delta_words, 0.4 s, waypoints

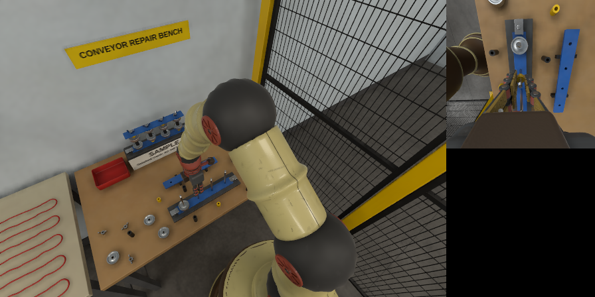R -115 830 420, 0 100 -1, -55 1 84, 16. Base. Camera 937, 0 79 62, 100 0 0

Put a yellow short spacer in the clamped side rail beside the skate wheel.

R down 63 tipaway 0 close 7 B500500500
